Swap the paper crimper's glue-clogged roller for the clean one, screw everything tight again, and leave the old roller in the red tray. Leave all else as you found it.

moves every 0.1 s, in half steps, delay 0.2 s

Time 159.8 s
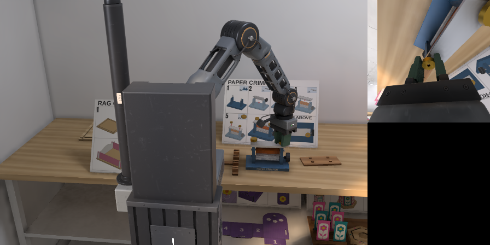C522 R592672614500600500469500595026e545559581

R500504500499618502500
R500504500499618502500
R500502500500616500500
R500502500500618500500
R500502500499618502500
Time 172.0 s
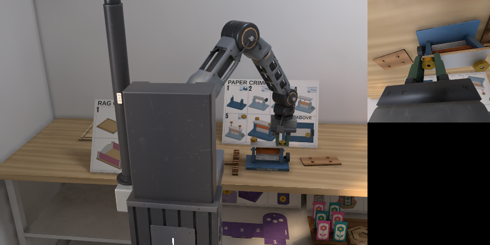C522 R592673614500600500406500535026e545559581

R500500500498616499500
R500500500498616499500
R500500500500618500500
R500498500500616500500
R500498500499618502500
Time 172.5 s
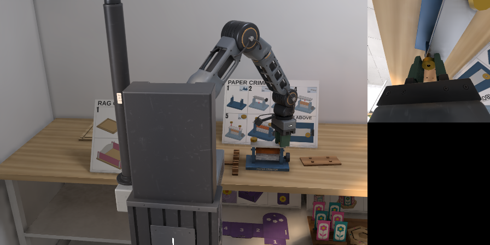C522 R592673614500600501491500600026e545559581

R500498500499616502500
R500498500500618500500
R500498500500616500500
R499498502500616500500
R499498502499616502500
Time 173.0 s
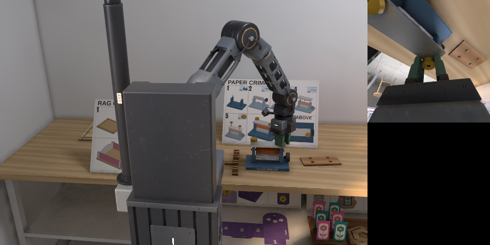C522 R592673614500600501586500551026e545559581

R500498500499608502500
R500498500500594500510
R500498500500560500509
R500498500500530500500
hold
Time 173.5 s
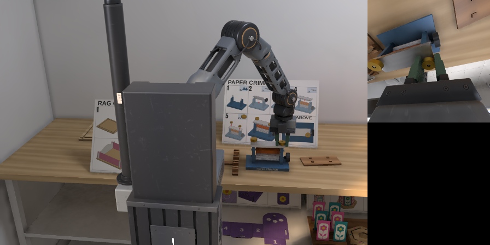C522 R591673614500600500593500464026e545559581

hold
hold
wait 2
R500500500500462500500
R500500500500422500500
R500500500500400500500
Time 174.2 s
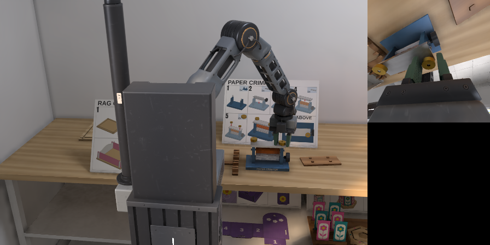C522 R592672614500600500593500464035e545559581

R500500500500388500500
R500500500500384500500
R500500500500384500500
R500500500500384500500
R500500500500384500500
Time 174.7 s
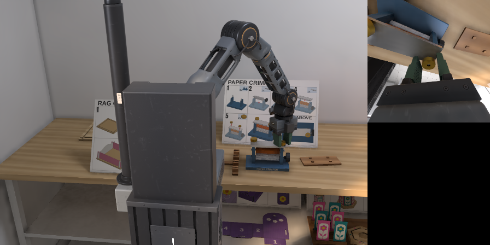C522 R592672614500600500580499561035e545559581

R500500500500382500500
R500500500500382500500
R500500500500384500500
R500500500500382500500
R500500500500382500500
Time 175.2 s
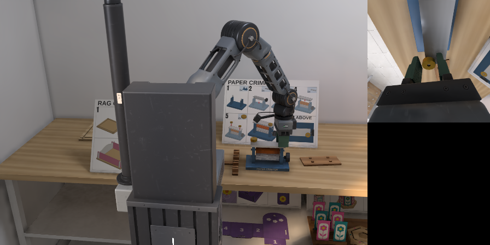C522 R592672614500600500480500598035e545559581

R500500500500384500500
R500500500500382500500
R500500500500382500500
R500500500500384500500
R500500500500384500500
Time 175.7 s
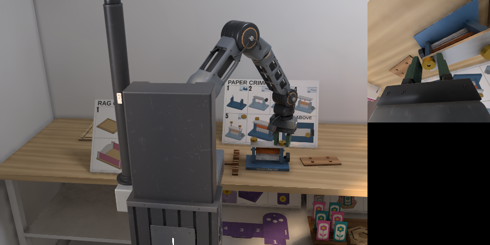C522 R592673614500600500403500524035e545559581

R500500500500384500500
R499500502500382500500
R499500502500382500500
R500498500500384500500
R500498500500390500500
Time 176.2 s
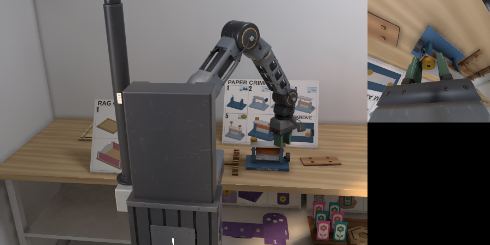C522 R591673614500600500436500423035e545560582

R500500500500404500465
R500500500500438500500
R500500500500470500500
hold
hold
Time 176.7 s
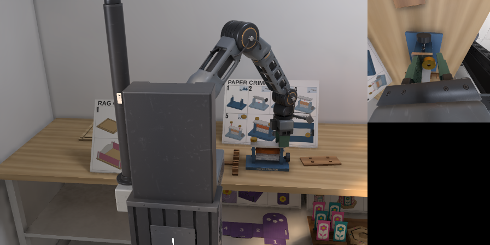C522 R591672614500600500513500401035e545559582

hold
hold
hold
R500500500500538500500
R500500500500578500500
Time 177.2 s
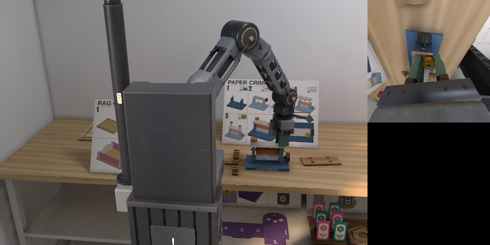C522 R591672614500600500515500401026e545559582

R500500500500602500500
R500500500500612500500
R500500500500614500500
R500500500500618500500
R500500500500616500500
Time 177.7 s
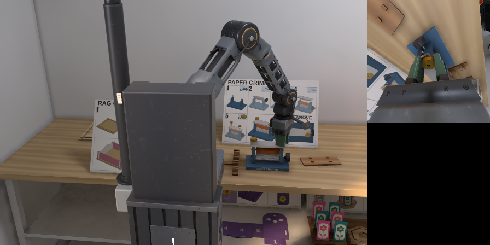C522 R591672614500600500429500430026e545559581

R500500500498616499500
R500500500498618499500
R500500500500618500500
R500500500500616500500
R500500500500616500500
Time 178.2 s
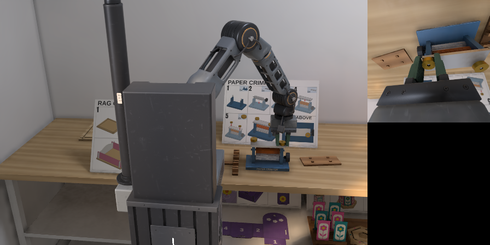C522 R592673614500600500406500534026e545559581

R500500500498616499500
R500500500498618499500
R500500500500618500500
R500500500500616500500
R500500500500616500500
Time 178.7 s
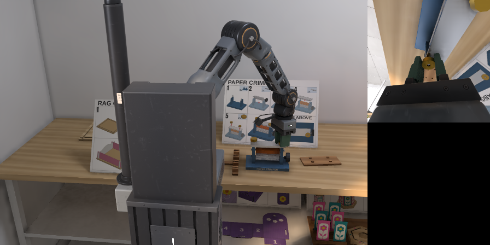C522 R592673614500600500490500599026e545559581

R500500500500618500500
R500500500499616502500
R500500500499618502500
R500498500500618500500
R500498500499616502500
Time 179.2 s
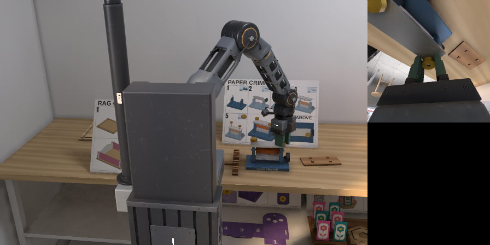C522 R592673614500600501585500553026e545559581

R500498500499610502500
R500498500500598500510
R500498500500564500509
R500498500499530502500
hold
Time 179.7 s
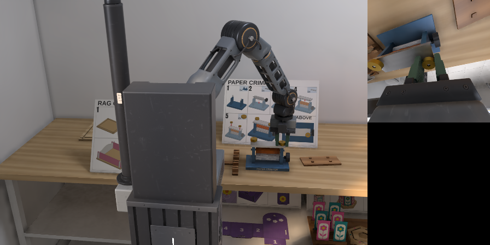C522 R591673614500600501593500464026e545559581

R499500502500502500500
hold
R500500500
hold
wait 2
R500500500500462500500
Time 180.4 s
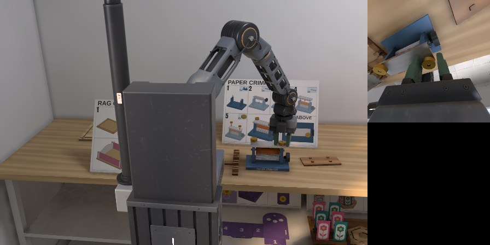C522 R592672614500600500592500460035e545559581

R500500500500420500500
R500500500500398500500
R500500500500388500500
R500500500500384500500
R500500500500384500500
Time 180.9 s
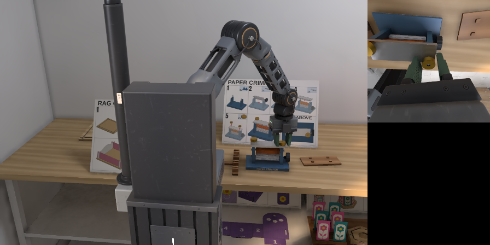C522 R592672614500600500595500531035e545559581

R500500500500382500500
R500500500500382500500
R500500500500384500500
R500500500500384500500
R500500500500384500500
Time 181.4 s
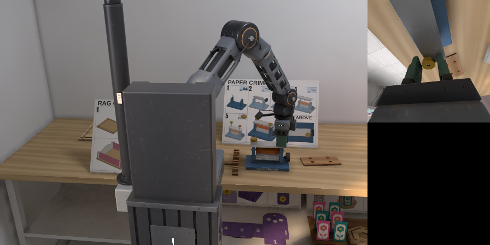C522 R592672614501600500514500599035e545559581

R500500500500384500500
R500500500499382502500
R500500500499384502500
R500500500500384500500
R500500500500382500500
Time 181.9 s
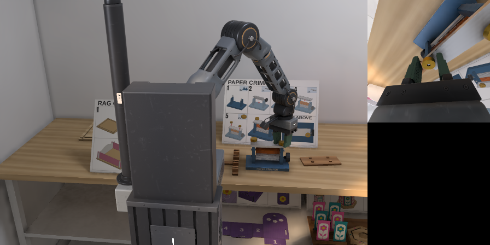C522 R592673614500600500417500555035e545560582

R500500500500382500500
R500500500502382501500
R500500500502384501500
R500500500500384500500
R500500500500384500500
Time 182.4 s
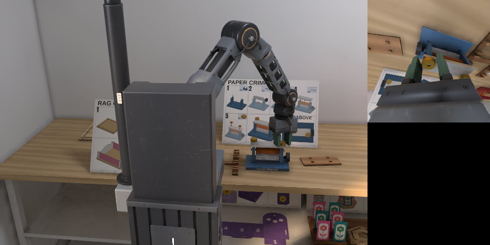C522 R592673614500600500414500448035e545560581

R500500500500386500500
R500500500500390500500
R500498500500404500465
R500498500500438500500
R500500500500472500500
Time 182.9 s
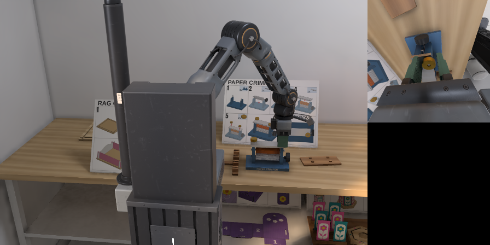C522 R592672614500600500502500400035e545560582

R500500500500490500500
hold
hold
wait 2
R500500500501536498500
R500500500501576498500
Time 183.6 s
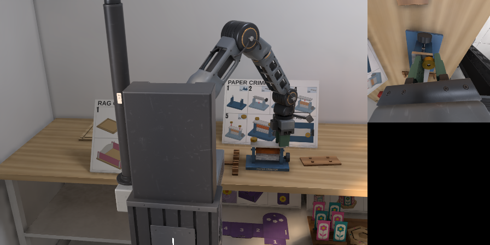C522 R592672614500600500515500401026e545560582

R500500500500596500500
R500500500500606500500
R499500502500614500500
R499500502500614500500
R499500502500614500500
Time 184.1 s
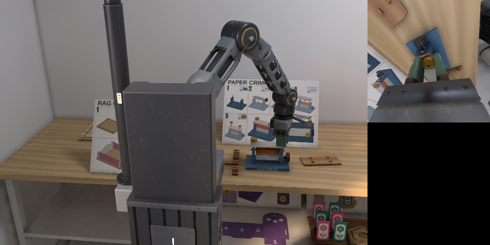C522 R592672614500600500440500420026e545559581

R500500500500614500500
R500500500500612500500
R500500500500614500500
R500500500500614500500
R500500500498614499500
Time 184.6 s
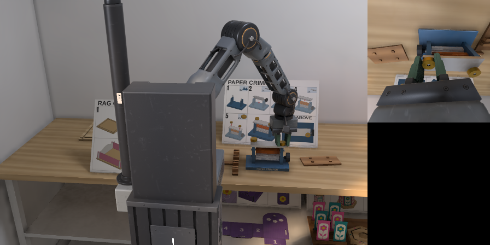C522 R591672614500600500401500516026e545559581

R500500500498612499500
R500500500500612500500
R500500500500612500500
R500500500500614500500
R500500500500614500500
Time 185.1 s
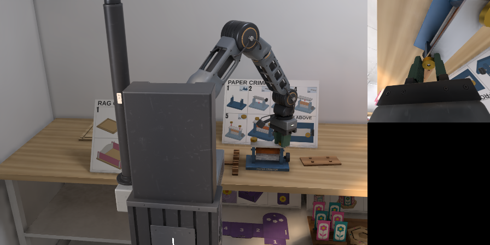C522 R591673614500600500469500595026e545559581

R500500500500612500500
R500500500499612502500
R500500500499612502500
R500500500500606500500
R500500500499598502500
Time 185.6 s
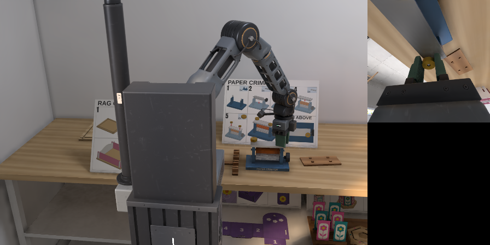C522 R591673614500600501569499573026e545559581

R500500500499584502500
R500500500500570500500
R500498500500554500500
R500498500500542500500
R500500500500532500500
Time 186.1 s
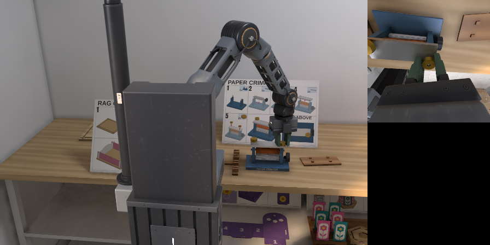C522 R592673614500600500600500502026e545559581

R500500500500522500500
hold
hold
R500500500500502500517
hold
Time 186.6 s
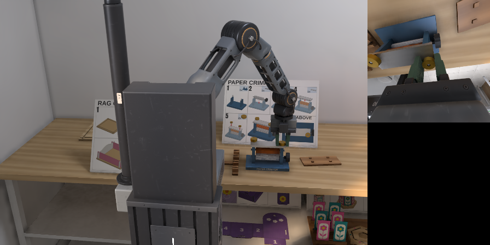C522 R592673614500600500599500483027e545559581

hold
hold
hold
hold
R500496500500502500540
R498482499500502500540
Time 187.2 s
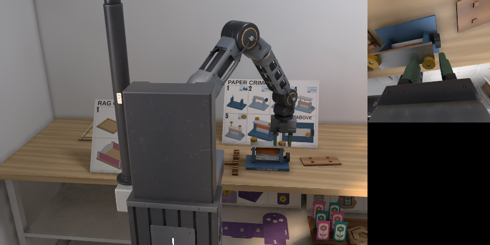C522 R592673614500600500598500483044e545559581

R497464497500500500540
R488438492500500500532
R478416486
R461412474
R450424467
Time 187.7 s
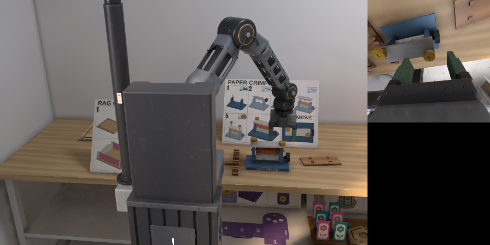C522 R590662613500600501598500482084e537552576

R451444468
R458464472
R473482482
R487492491
hold
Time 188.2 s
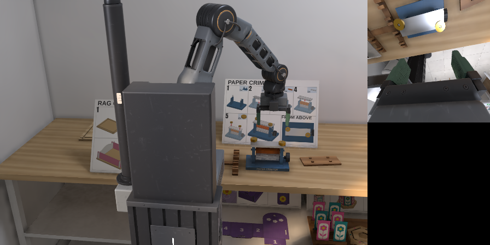C522 R578645605501600501598499482094e523543566

hold
hold
hold
hold
hold
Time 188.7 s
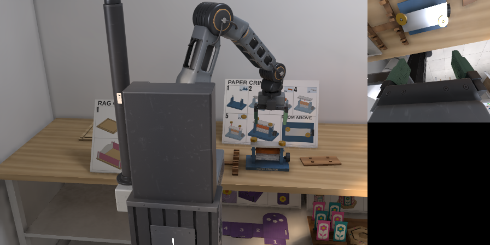C522 R577645604500600500598500482094e522542566

hold
hold
hold
hold
hold
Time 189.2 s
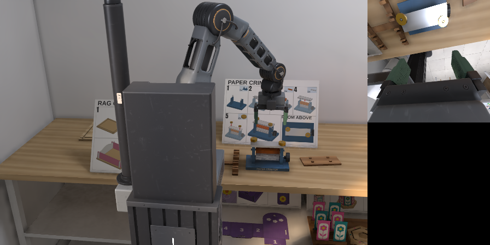C522 R577645604500600500598500482094e522542566

done
